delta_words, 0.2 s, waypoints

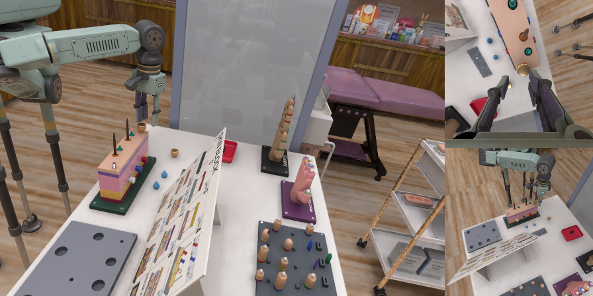R -167 444 822, 0 100 0, -87 0 49, 38. Camera 622, 8 53 84, 99 -14 0

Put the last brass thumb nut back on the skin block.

R right 33 down 9 away 23 ccw 5
